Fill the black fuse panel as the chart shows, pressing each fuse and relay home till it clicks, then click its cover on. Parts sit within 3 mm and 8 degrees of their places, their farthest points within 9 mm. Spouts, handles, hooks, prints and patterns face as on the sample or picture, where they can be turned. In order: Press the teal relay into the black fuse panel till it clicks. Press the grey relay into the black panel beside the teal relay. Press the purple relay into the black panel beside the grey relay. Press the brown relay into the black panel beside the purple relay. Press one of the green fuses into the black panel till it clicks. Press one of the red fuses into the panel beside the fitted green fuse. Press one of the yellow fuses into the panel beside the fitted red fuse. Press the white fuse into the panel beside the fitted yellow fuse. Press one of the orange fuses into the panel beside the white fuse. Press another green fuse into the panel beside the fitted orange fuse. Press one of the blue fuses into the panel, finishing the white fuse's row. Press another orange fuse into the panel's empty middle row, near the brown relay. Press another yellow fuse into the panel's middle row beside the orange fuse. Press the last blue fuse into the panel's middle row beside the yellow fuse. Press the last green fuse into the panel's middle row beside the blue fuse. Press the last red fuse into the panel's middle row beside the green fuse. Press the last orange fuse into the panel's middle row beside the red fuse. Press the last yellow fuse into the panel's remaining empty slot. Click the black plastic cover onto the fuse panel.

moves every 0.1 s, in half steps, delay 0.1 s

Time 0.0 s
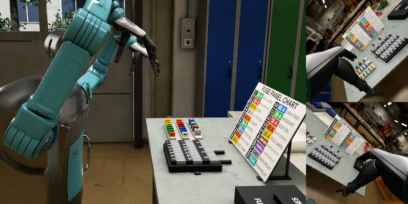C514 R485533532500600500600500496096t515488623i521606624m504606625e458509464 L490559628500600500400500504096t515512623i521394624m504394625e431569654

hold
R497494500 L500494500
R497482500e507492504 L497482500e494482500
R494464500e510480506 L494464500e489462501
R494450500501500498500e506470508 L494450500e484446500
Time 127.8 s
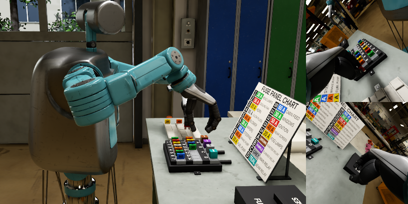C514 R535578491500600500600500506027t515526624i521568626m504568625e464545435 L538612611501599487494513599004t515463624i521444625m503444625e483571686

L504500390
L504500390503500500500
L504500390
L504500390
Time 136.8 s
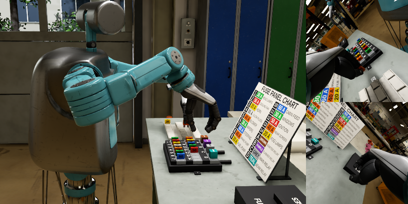C514 R535578491500600500600500506027t515526624i521568626m504568625e464545435 L538612618501599488494512599004t516463624i521444626m504444625e481571688

L504500390e554504449
L505500389501500498500e555508442
L505500389503500500500e556508435
L505498389e555502429
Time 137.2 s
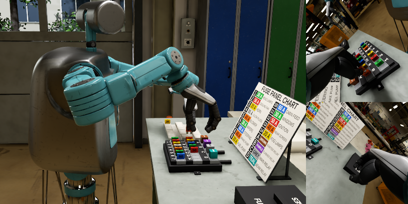C514 R535578491500600500600500506027t515526624i521568626m504568625e464544435 L539612595500599489494511599004t516463624i521444626m504444625e492573677

L504500390501500498500
L504502390501500498500
L506506395501500498500
L505516405
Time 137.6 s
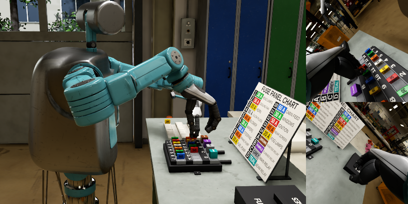C514 R535578491500600500600500506027t515526624i521568626m504568625e464545435 L540612572501600490494510599004t516463624i521444626m504444625e503573661

L502530439500500500500
L500538476
L500528497
hold
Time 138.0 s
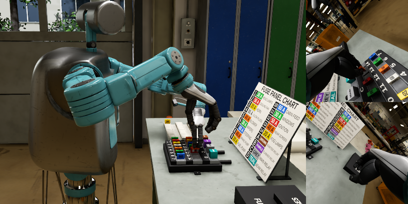C514 R535578491500600500600500506027t515526624i521568626m504568625e464545435 L541618558500600491494509599004t516463624i521444626m504444625e507577649

hold
hold
hold
hold
hold
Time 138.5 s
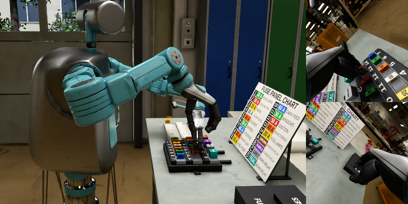C514 R535578491500600500600500506027t515526624i521568626m504568625e464545435 L541619558501600491494509599004t516463624i521444626m504444625e507577649

hold
L500500503
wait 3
L500508497t502477490i499516493m501508496
L500514497t502475490i499517493
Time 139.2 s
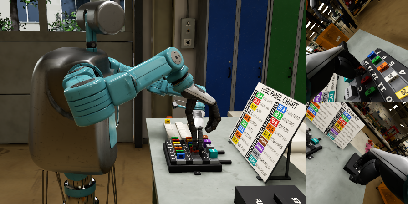C514 R535578491500600500600500506027t515526624i521568626m504568625e464545435 L541619559501600491494509599004t516463624i521444626m504444625e507577649

L498520499t502475489m500509496
L500524500
L500532503
L500536503
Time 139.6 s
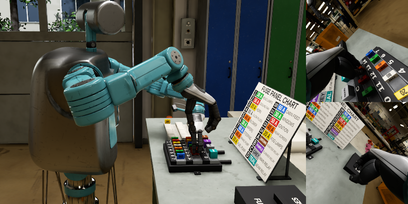C514 R535577491500600500600500506027t515526624i521568626m504568625e464545435 L541622558501600490494510599003t515462624i521445626m503444625e506578649

L500532503e497506500
hold
L500526503504500501500
hold
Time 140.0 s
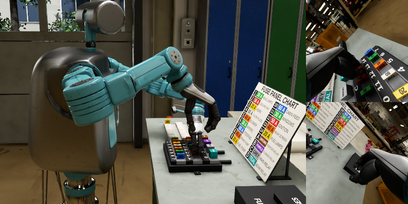C514 R535577491500600500600500506027t515526624i521568626m504568625e464544435 L541623559501599490494510599003t515462624i521445625m503444625e506578649

hold
L500516500t501487496i499509497m501504499
L500506497t501500500i500501500m500501500
L500504497t500501500i500499500m500499500
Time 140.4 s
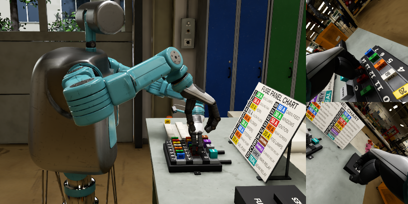C514 R535578491500600500600500506027t515526624i521568626m504568625e464545435 L541623559501600491494509599004t515463624i521445626m504444625e506578649

L500502497t500501500i500498500m500498500
L498498499t500501500i500498500m500497500
L500494497t500501500i500497500m500497500
L501488498t500502499i500497500m500497500
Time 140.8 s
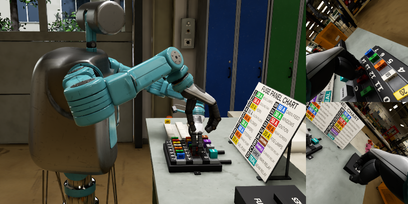C514 R535577491500600500600500506027t515526624i521568626m504568625e464545435 L541623558501600492494508599010t515466625i521442626m504442625e506578648

L501480498t500502499
L500470500
L498466506
L494470532t500499501i500498500
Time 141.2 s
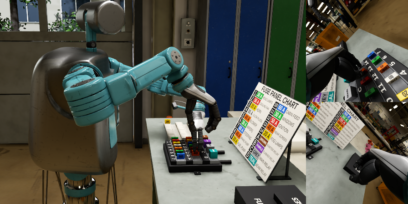C514 R535577491500600500600500506027t515526624i521568626m504568625e464545435 L541618558501600492494508599014t515468624i521440626m504439625e507576648

L489478562t500499501m500499500
L486490588497500500500i500499500
L483498603
L481500608497500500500
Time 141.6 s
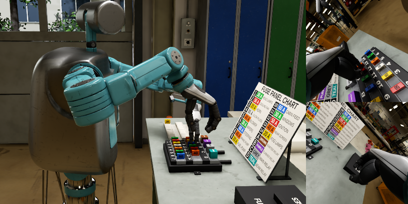C514 R535578491500600500600500506027t515526624i521568626m504568625e464545435 L539615572501600490494510599015t515468625i521438626m504438625e504575659

L481502608e444492584
L481502608499500502500e441488578
L481502608499500502500e438488573
L481502608t500501500e436488566
